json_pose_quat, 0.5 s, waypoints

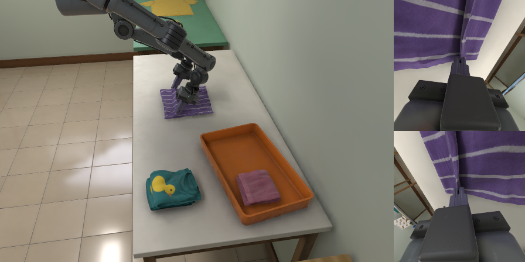R 343 -116 31, -49 0 -87, 87 0 -49, 3. L 349 123 30, -48 0 -88, -88 0 48, 3. Base. Camera 229 -1386 933, 12 77 -63, 99 -16 0
{"right": {"position": [0.343, -0.116, 0.031], "rotation": [0.178, -0.685, -0.684, 0.179], "gripper": 0.003}, "left": {"position": [0.349, 0.123, 0.030], "rotation": [0.177, 0.684, -0.686, -0.177], "gripper": 0.003}, "base": [0.000, 0.000, 0.000]}

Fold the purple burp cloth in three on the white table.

{"right": {"position": [0.339, -0.116, 0.025], "gripper": 0.004}, "left": {"position": [0.353, 0.124, 0.025], "gripper": 0.004}}
